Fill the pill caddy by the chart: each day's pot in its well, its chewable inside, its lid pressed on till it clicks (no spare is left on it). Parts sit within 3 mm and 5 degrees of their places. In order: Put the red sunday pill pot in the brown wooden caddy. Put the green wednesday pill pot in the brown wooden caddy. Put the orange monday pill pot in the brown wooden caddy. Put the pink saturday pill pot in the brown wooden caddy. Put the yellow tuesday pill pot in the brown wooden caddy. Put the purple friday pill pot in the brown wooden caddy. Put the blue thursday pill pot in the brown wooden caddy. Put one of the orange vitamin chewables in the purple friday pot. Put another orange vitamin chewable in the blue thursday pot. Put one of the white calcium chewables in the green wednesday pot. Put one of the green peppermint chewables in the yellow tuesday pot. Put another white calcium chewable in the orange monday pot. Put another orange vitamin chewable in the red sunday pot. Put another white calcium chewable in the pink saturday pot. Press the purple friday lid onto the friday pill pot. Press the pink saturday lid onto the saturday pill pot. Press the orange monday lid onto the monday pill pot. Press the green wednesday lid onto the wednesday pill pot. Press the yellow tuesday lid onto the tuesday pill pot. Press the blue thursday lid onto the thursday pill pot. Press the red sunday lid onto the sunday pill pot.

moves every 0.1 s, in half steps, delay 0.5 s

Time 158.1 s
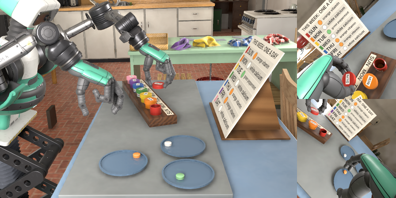C519 R463575443500600500598500521055t515511624i524582625m507582625r490540566l479539560e371562403 L501582516499600500402499519035t515479624i524430625m506429625r490457556l478458551e449533602

hold
Li499510498
L498502500
L500510500490500503500
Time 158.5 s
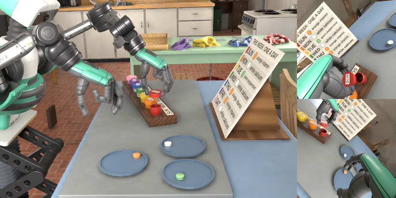C519 R463575443500600500598500521055t515511624i524582625m507582625r490540566l479539560e371562403 L499583498499600500402499520034t515479624i524430625m506429625r490457556l478458551e451533586

L500518500482502504500
L500522500476502504500
L500522500476500504500
L500520500476500506500
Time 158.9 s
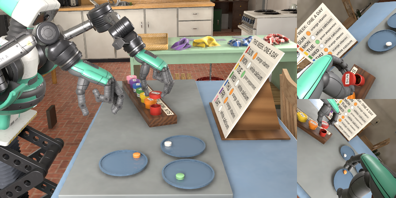C519 R463575443500600500598500521055t515511624i524582625m507582625r490540566l479539560e371562403 L499583497500600499402500520035t515479624i523429625m506429625r490457556l478458551e451534585

L498516500478500506500
L498510498
L498504496
L499500494
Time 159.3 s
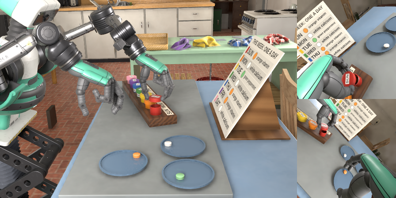C519 R463575443500600500598500521055t515511624i524582625m507582625r490540566l479539560e371562403 L499587497498599489402500521035t515479624i524429625m506429625r490457556l478458551e452537590

L499500494
L499502494510500497500e498486478
L497504494520500494500
L497504494528500494500
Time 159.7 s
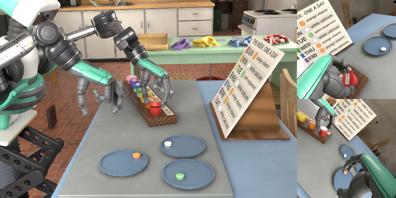C519 R463575443500600500598500521055t515511624i524582625m507582625r490540566l479539560e371562403 L498590496494597475402499521035t515479624i524429625m506429625r490457556l478458551e453542596

L498508496528500494500
L500504498520500496500
hold
hold
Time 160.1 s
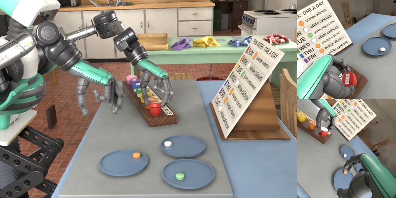C519 R463575443500600500598500521055t515511624i524582625m507582625r490540566l479539560e371562403 L498590495495597478402499521035t515479624i524429625m506429625r490457556l478458551e453541594

hold
L498500500
hold
L498502500
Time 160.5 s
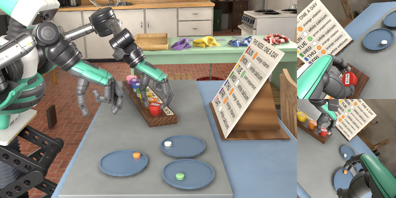C519 R463575443500600500598500521055t515511624i524582625m507582625r490540566l479539560e371561403 L498592495499600495402500521035t515479624i524429625m506429625r490457556l478458551e452538586

L498504498
L498508498
L500512500
L500516502t503476494i498512497m501512497
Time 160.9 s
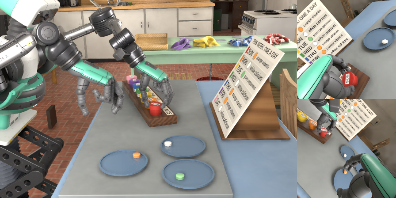C519 R463575443500600500598500521055t515511624i524582625m507582625r490540566l479539560e371561403 L498592495499600496402500521035t515479624i524429625m506429625r490457556l478458551e452538585

L500518502t503473493i498513497m501513497
L500518500t503470491i498515496m500514496
Lt503469490i498516496m499515495
hold
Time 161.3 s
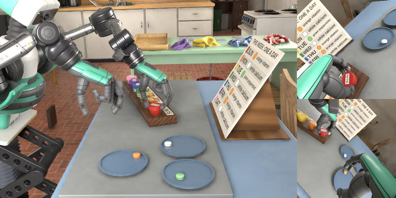C519 R463575443500600500598500521055t515511624i524582625m507582625r490540566l479539560e371561403 L498592494499600495402500521035t515479624i524429625m506429625r490457556l478458551e452538585

hold
L500506502t501484496i499508498m500508498
L500498502t500501500i500499500m501500500
Lm500499500
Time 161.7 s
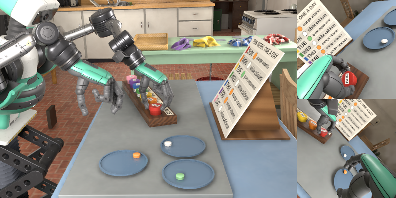C519 R463575443500600500598500521055t515511624i524582625m507582625r490540566l479539560e371561403 L498593495499600495402500521034t515479624i524430625m507429625r490457556l478458551e453539585

L498500500t500501500i500498500m500498500
Lt500501500i500498500m500498500
L498496500t500502500i500497500m500497500
L500478500t500508500i499491500m500491500r500502503l500501503
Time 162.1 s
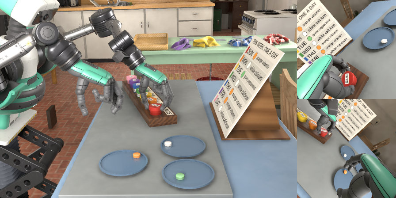C519 R463575443500600500598500521055t515511624i524582625m507582625r490540566l479539560e371561403 L498593495499600495402500521034t515478624i524430625m506429625r490457556l478458551e453539585

L500452502t500507500r500501503e490476501
L495424508m500495500r500502506l501502506e487466507
L486408519i500498500l500501503e484462519
L471408539l500500503e481462540
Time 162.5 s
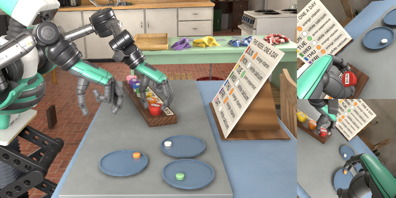C519 R463575443500600500598500521055t515511624i524582625m507582625r490540566l479539560e371561403 L498593495499600496402500521039t515481624i524427625m506426625r490457556l478458551e453539585

L461422556r500500502l500500502e479464556
L461444556r500500502e481474554
L470464543r500500502e484484546
L484484523r500500502l501500501
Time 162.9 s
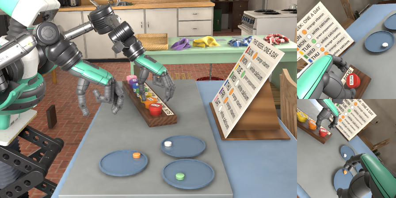C519 R463575443500600500598500521055t515511624i524582625m507582625r490540566l479539560e371562403 L498584495499600495402500521054t515488624i523419625m506418625r490458560l478459554e451535586

hold
L498500500r500501501
Lr500501501l500501501
hold
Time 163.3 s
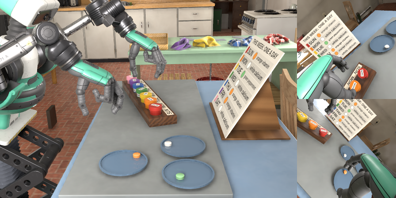C519 R463575443500600500598500521055t515511624i524582625m507582625r490540566l479539560e371561403 L491568505499600495402500521055t515489624i523418625m506418625r490459563l478460558e447527596

hold
hold
hold
hold
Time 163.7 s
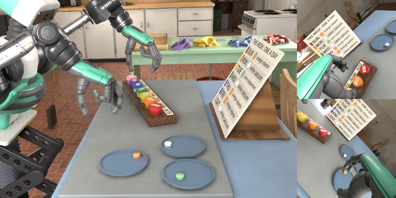C519 R463575443500600500598500521055t515511624i524582625m507582625r490540566l479539560e371561403 L489566508499600495402500521055t515489624i523418625m506418625r490459565l479460559e446526599

hold
hold
hold
hold
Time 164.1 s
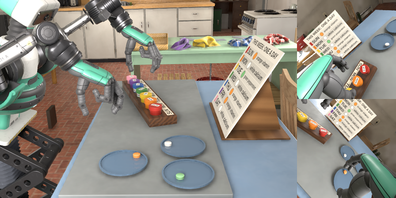C519 R463575443500600500598500521055t515511624i524582625m507582625r490540566l479539560e371561403 L489566508499600496402500521055t515489624i523418625m506418625r490460566l478461559e446526599

hold
hold
hold
hold
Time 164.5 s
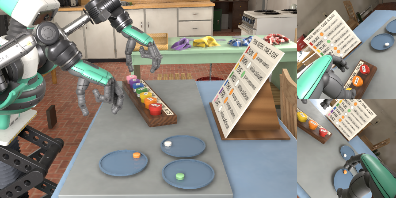C519 R463575443500600500598500521055t515511624i524582625m507582625r490540566l479539560e371561403 L489566508499600496402500521055t515489624i523418625m506418625r490460566l478461559e446526599

done
